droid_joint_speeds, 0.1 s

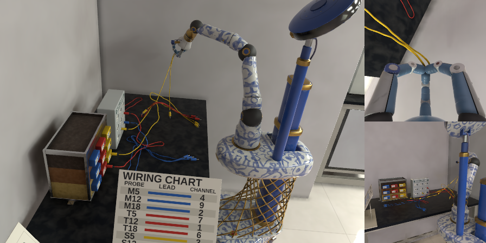R joints 95 28 66 69 140 -64 -118, 407 -497 347, 33 -50 -80, -18 -86 47, 1, tips 0 -8 133, 8 4 133, -6 5 132. Torso joints 468. Base. Camera 710 1411 990, -17 -85 -50, -99 15 7

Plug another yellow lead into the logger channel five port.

[0.07, -0.09, 0.03, -0.09, 0.05, 0.02, 0.12, 1.00, 0.000, 0.000, 0.000, 0.000, 0.000, 0.000, 0.000, 0.000, 0.000, 0.000, 0.000, 0.000, 0.00]
